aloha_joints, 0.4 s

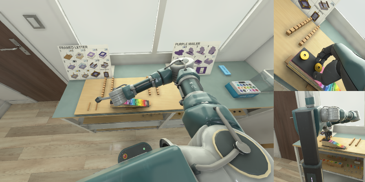R joints 74 30 -105 118 30 -86 105, 461 -7 894, 0 0 -100, 99 -13 0, 26, tips 12 26 124, 24 66 125, 5 68 124, -10 43 56, -22 42 51. Torso joints 756. Base. Head -18 56. Camera 121 -25 1465, 53 -17 -83, -31 -95 0
[1.291, 0.522, -1.826, 2.067, 0.526, -1.503, 1.841, 0.27, 0.012, 0.026, 0.124, 0.024, 0.066, 0.125, 0.005, 0.068, 0.124, -0.010, 0.043, 0.056, -0.022, 0.042, 0.051, 0.756, 0.000, 0.000, 0.000, -0.319, 0.977]

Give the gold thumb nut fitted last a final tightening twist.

[1.327, 0.541, -1.834, 2.099, 0.546, -1.483, 1.816, 0.38, 0.014, 0.021, 0.124, 0.024, 0.072, 0.125, 0.006, 0.072, 0.125, -0.010, 0.039, 0.063, -0.021, 0.039, 0.056, 0.757, 0.000, 0.000, 0.000, -0.318, 0.977]
